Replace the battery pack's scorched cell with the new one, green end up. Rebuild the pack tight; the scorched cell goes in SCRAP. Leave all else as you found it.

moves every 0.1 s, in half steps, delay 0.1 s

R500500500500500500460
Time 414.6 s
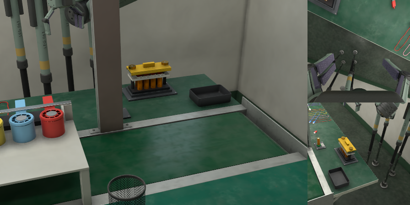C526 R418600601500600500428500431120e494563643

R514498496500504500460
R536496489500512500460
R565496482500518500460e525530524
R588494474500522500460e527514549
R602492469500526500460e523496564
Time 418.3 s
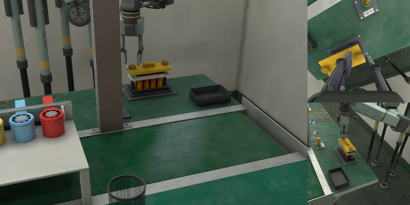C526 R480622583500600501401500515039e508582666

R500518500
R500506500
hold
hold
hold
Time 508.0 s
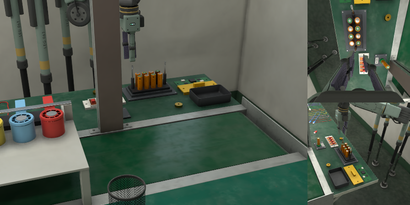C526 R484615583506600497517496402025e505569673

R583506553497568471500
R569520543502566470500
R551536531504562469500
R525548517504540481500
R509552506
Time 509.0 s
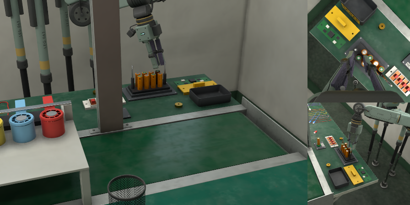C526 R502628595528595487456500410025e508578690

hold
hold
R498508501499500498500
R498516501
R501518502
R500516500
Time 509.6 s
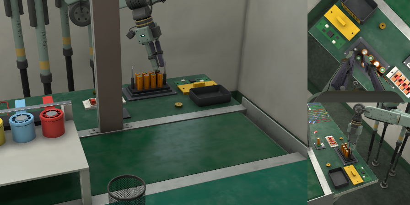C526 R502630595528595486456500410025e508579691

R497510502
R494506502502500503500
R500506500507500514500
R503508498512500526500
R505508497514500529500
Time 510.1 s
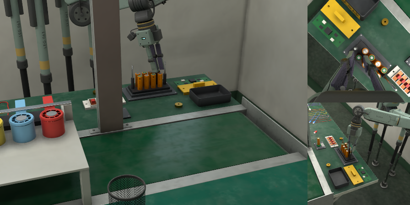C526 R502633595518598491456500410025e508582689

R505506497513500527500
R506504498510500522500
R503502498508500516500
hold
R500500500501500502500
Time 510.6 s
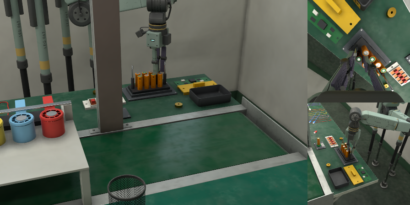C526 R503634595500600500456500410025e509584684

hold
hold
R500500500500500500485
hold
hold
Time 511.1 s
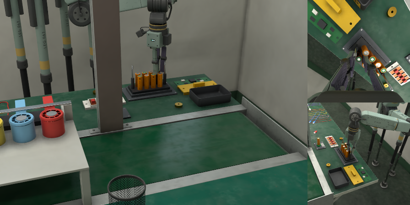C526 R503634595500600500456500410018e509585684

hold
hold
hold
hold
hold
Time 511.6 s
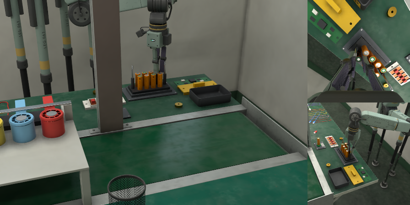C526 R503634595500600500456500410016e509585684

hold
hold
R500488500
R500474500
R500458500
R500446500
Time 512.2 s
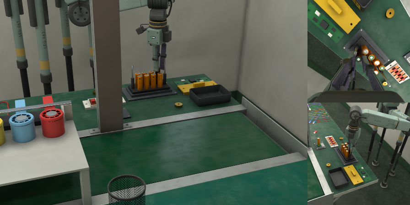C526 R503630595500600500456500410016e509583684

R500426500
R502406499
R511404495500502500500
R526420488500504500500
R550448474500506500500
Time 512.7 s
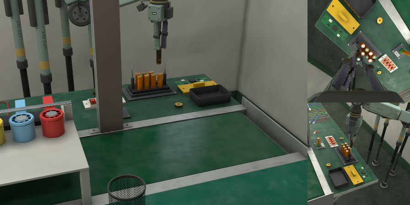C526 R506606594500600500455500411016e506571680

R572478465500506500500
R585506459500506500500
R590524455501506497500
R593536456499506496500
R588544459498506497500
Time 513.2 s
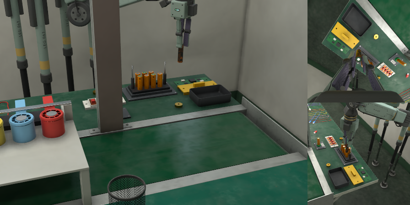C526 R526605584499600500450500413016e506572668

R588546459499506498500
R585548459501506497500
R572552465499506496500
R557556474499504496500
R535548484
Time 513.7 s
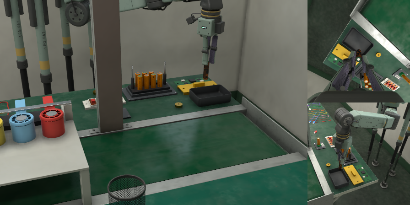C526 R548619573499600500445500416016e502580648

R514534493499502498500
R503518498
hold
R500502500
hold
R500504500
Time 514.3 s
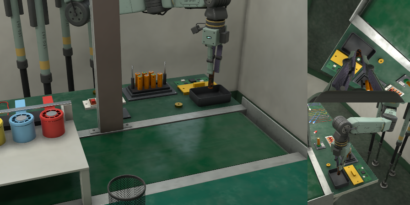C526 R550624572500600500445500417016e503582647

R501516502
R501530502
R501540502
R500542500
R500532500
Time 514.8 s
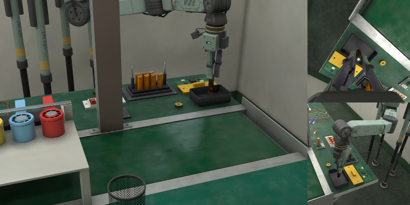C526 R550631573500600500445500417016e504586649

R500520500
R500510500
hold
hold
R500500500500500500512
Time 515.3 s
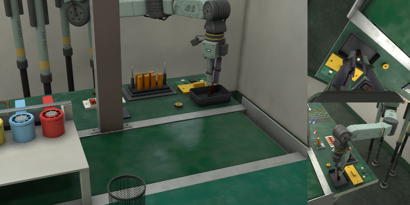C526 R550635572500600500445500417016e505588650

hold
hold
hold
hold
hold
R500478500
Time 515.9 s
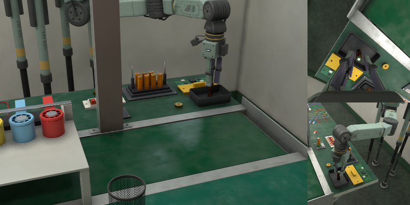C526 R550635572500600500445500417029e505588650

R497460499
R476458492
R452472481500502500500
R425484470500506500500
R405494464500506500500
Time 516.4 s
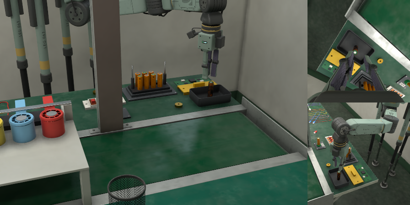C526 R543627570500600500444500417028e504583650

R394498459501506502500
R396498461501506502500
R397498460500506500500
R394498459500506500500
R394498459501506502500
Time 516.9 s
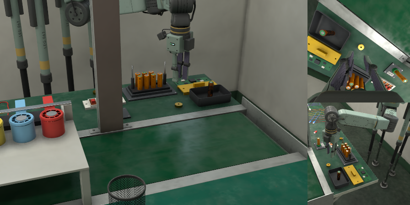C526 R515626559501600500439501421028e502582646

R397498460499506503500
R394498459499506503500
R396498461500506500500
R396498461500506500500
R400500460501506502500
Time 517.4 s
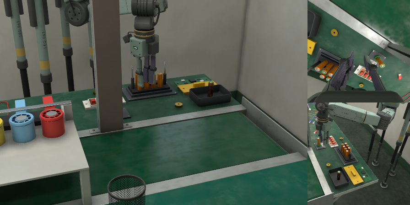C526 R486626548501600500435501424028e496581634

R416506467499504503500
R436514475498504501500
R465518487
R488518496
R500512500
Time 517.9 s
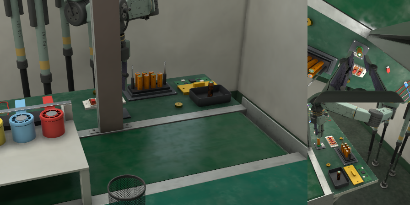C526 R469628541500600500432500427028e492582627

hold
hold
hold
R502512499
R502522496
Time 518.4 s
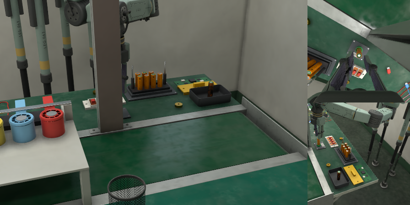C526 R469630541500600500432500427029e492583627

R502524496
R502520499
R501512502
hold
hold
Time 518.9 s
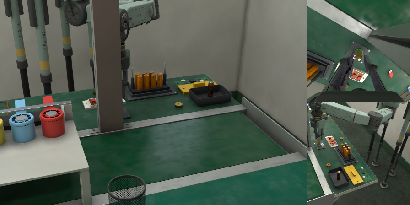C526 R469635541500600500432500427028e493585627

R500500500500500500481
hold
hold
hold
hold
hold
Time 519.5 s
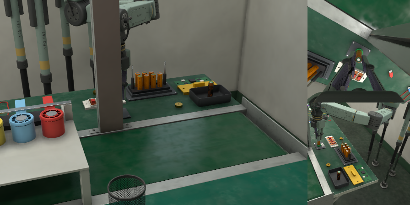C526 R469635541500600500432500427017e493585627

hold
hold
hold
hold
R500484500
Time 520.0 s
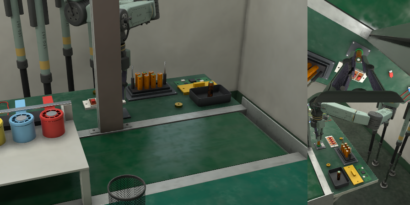C526 R469635541500600500432500427016e493585627

R500464500
R502440503500496500500
R508424512498494501500
R521418536497490502500
R537428560497488502500
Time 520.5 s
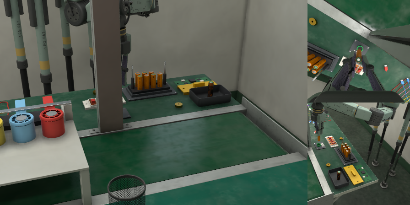C526 R471621543500600499434499425016e492579628

R550444580497488502500
R555466588498488504500
R560482595498488504500
R561490597498488504500
R560496599498488504500
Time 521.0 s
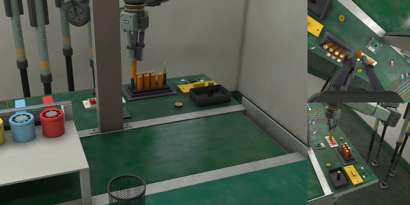C526 R485609565498600494444494418016e502574651

R560498599498486504500
R561500597498486504500e511492612
R559502593498488504500e503490610
R548516576498490504500e502508587
R533536555499492503500
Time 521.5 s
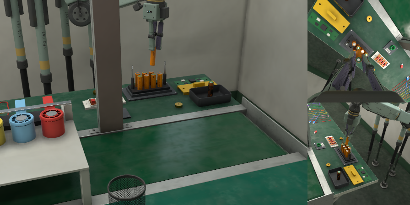C526 R501610593495599490455489411016e507576685

R520562530
R507578510
R500568500
R500546500
R500524500
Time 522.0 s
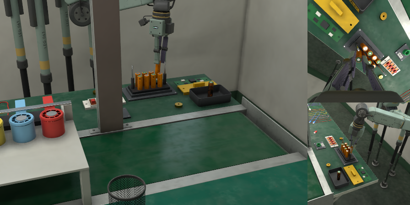C526 R504626597495599490456489411016e509583691

R500510500
R500504500
R500502500
hold
hold
R503504501
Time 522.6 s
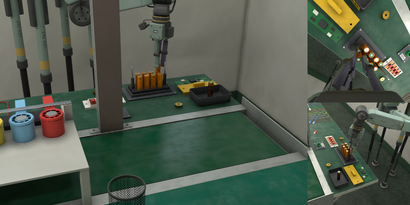C526 R504628597495599490456489411016e509585691

R504508499
R503510501
R500512500497500499500
R500516500
R500516500502500499500
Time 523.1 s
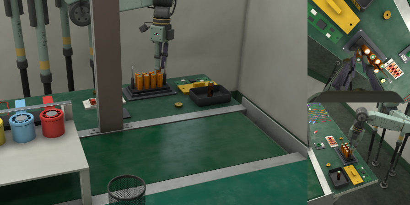C526 R504631597495599489457488411016e509587692

R498512497508500497500
R497508492511500495500
R496506491513500494500
R496504491512500492500
hold
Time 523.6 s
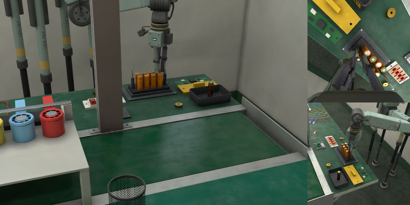C526 R504634595499600498456497410016e509585687

R499500498502500499500
R500500500
hold
R500500500500500500510
R500500500500500500508
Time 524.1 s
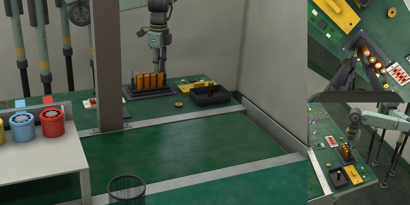C526 R504634595500600500456500410016e509584685

hold
hold
hold
hold
R500480500
R500456500
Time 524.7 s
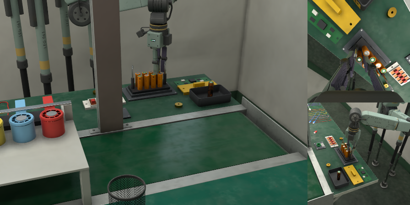C526 R504633595500600500456500410025e509584685

R500430500
R496420498500498500540
R480430487500492500540
R460452476500484500540
R438476459501474502540
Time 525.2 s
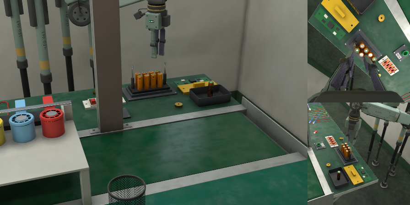C526 R499615592500600499462499408035e507573680

R419494450501468502537
R411506444500468500500
R412510443500468500500
R412516443500466500500
R413526444500466500500
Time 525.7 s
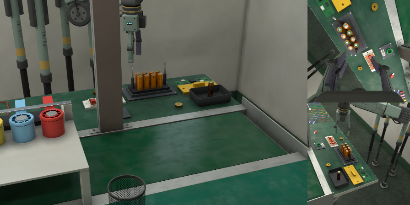C526 R479615579500600500488500401072e504568667

R416538448498466501500e485510429
R426550453498468501500e491532432
R435568459498466501500e491536439
R453578469498468501500
R472576483498472501500
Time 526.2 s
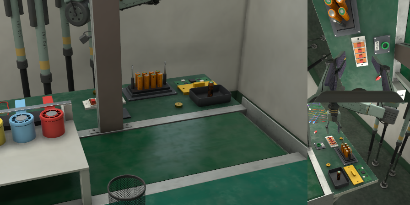C526 R457631565500600500523500403072e499573645

R487566492498478501500
R496544498
R500524500500498500500
hold
hold
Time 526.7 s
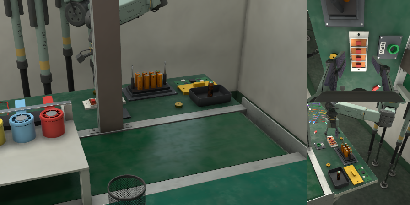C526 R455642564500600500532500405072e500577643

hold
hold
R502520499
R502538499
R500540500
R498532501
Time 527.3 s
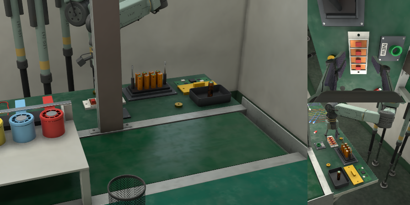C526 R456646564500600500532500405072e500579643

R500518500
hold
hold
R500500500500500500476
hold
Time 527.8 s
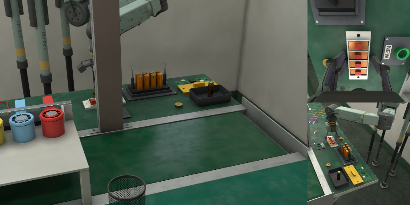C526 R456650564500600500532500405072e500581642

hold
hold
hold
hold
hold
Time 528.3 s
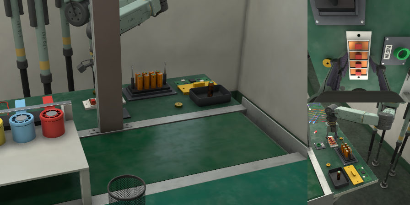C526 R456650564500600500532500405058e500581642

hold
hold
hold
R500482500
R501460502
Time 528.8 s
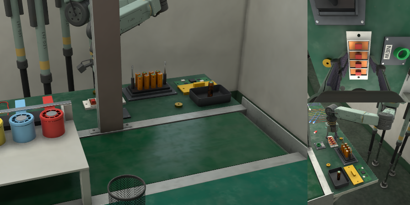C526 R456649564500600500532500405057e500581642

R504432502
R508412505
R517404511
R525404517
R541412526
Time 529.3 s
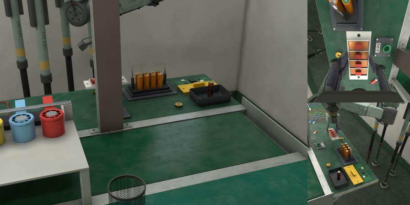C526 R459626567500600500532500405057e499570648

R554420532
R566436538
R574448545
R581464550
R583476553
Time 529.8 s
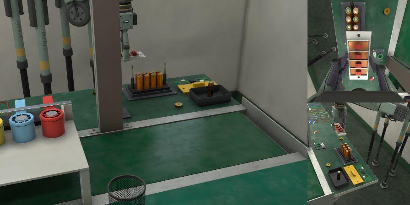C526 R475611576500600500532500405057e501566660

R581492550
R574506545500498500500
R555528533
R535546520
R515548509
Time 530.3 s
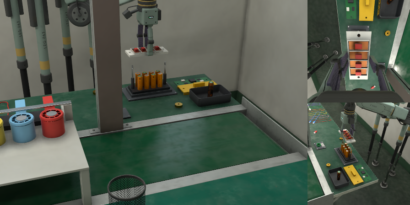C526 R495614588500600500533500406057e506571677

R504536502
R500520500
R500510500
R500504500
R500502500
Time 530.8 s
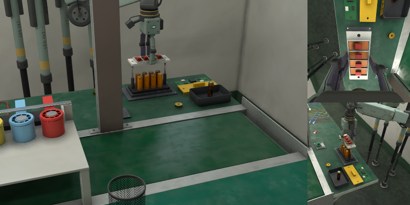C526 R495620589500600500533500406057e507573677

hold
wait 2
R500502500
R499504498
R499508498
R498514501
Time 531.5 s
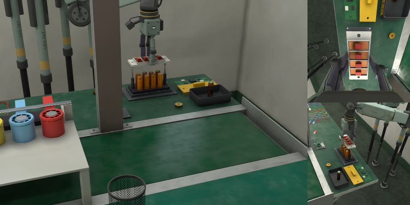C526 R495621588500600500533500406057e507574677

R498528501
R500538500
R500542500
R500542500
R500530500
